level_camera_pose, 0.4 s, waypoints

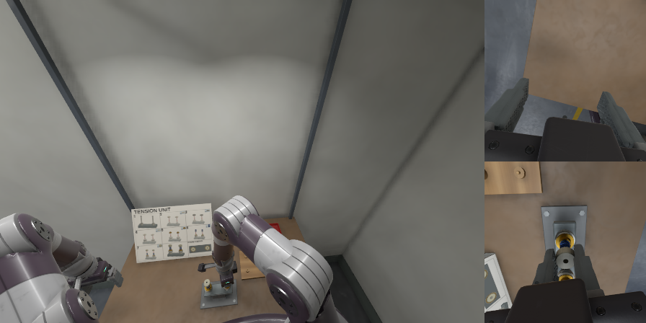R -66 814 292, 0 100 0, 26 0 -96, 25. L -514 722 241, 0 100 0, 97 0 23, 94. Base. Camera 959, 0 56 83, 100 0 0
R484703323500600500526500404025 L371680310500600500597500523094 B500500500

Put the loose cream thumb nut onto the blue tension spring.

R484704323500600500527500404019 L372680310500600500597500523094
